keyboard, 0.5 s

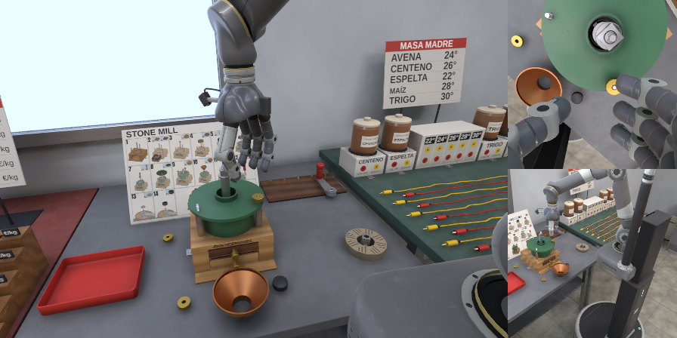R -29 261 551, 0 100 0, 55 0 84, 44, tips 0 -35 176, 30 32 178, 0 32 178, -30 32 178. Base. Camera 533, -1 44 90, 100 3 0

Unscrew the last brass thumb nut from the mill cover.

> d25 f33 w25 e30
